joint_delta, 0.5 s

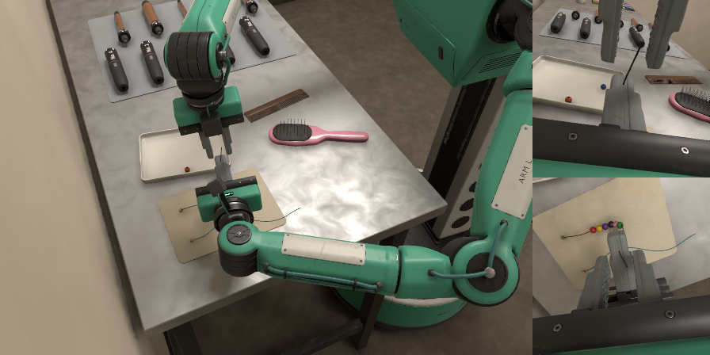R joints 89 -5 -84 60 -90 96 -19, 631 133 161, -7 0 -100, -99 10 7, 24. L joints 46 39 -51 79 143 -67 94, 630 127 115, -9 -99 -6, -100 9 4, 0. Torso joints 639. Base. Camera 716 741 789, -18 -62 -76, -95 31 -3

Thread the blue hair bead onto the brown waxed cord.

R517552511558512518508500 L501500499500499501501500 B500500500
